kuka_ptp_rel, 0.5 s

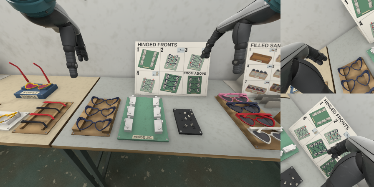R joints 148 65 -85 113 95 -97 48, 481 -300 284, 0 0 -100, 100 0 0, 96, tips 15 -12 123, 21 106 124, 4 106 125. L joints 138 27 -82 96 86 -96 69, 549 90 279, 0 0 -100, -100 0 0, 96, tips 15 12 123, 21 -106 124, 4 -106 125. Torso joints 148. Base. Camera 228 -18 393, 79 -16 -60, -20 -98 0

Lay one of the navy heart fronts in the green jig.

R: PTP_REL {A1 0.04, A2 0.37, A3 0.06, A4 0.12, A5 0.06, A6 0.00, A7 -0.19}
L: PTP_REL {A1 0.13, A2 -0.28, A3 0.02, A4 -0.04, A5 0.04, A6 -0.14, A7 0.19}
SET_base({forward 32.5, left 92.1, turn_left -9.65})
